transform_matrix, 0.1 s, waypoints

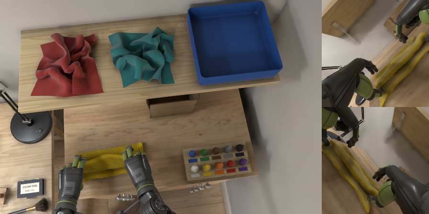R 495 -90 33, 50 -2 -86, 82 32 47, 50, tips 15 15 124, 24 79 125, 7 80 125, -10 40 66, -21 40 59. L 492 97 34, 51 -2 -86, -84 23 -50, 50, tips 15 -14 124, 23 -79 126, 6 -80 125, -10 -40 66, -22 -39 60. Base. Camera 339 -149 1044, 31 -6 -95, -16 -99 1
right matrix: -0.266 0.822 0.503 0.495 0.948 0.318 -0.018 -0.090 -0.174 0.472 -0.864 0.033; gripper: 0.050; thumb: 0.015 0.015 0.124; index: 0.024 0.079 0.125; middle: 0.007 0.080 0.125; ring: -0.010 0.040 0.066; little: -0.021 0.040 0.059
left matrix: -0.208 -0.836 0.508 0.492 -0.973 0.231 -0.018 0.097 -0.102 -0.498 -0.861 0.034; gripper: 0.050; thumb: 0.015 -0.014 0.124; index: 0.023 -0.079 0.126; middle: 0.006 -0.080 0.125; ring: -0.010 -0.040 0.066; little: -0.022 -0.039 0.060
base: 0.000 0.000 0.000

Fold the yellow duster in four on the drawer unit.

right matrix: -0.266 0.822 0.503 0.496 0.948 0.318 -0.017 -0.089 -0.174 0.473 -0.864 0.033; gripper: 0.051; thumb: 0.015 0.014 0.125; middle: 0.006 0.080 0.125; little: -0.021 0.039 0.059
left matrix: -0.209 -0.841 0.500 0.492 -0.972 0.233 -0.015 0.097 -0.104 -0.489 -0.866 0.035; gripper: 0.051; little: -0.021 -0.039 0.060
base: 0.000 0.000 -0.001
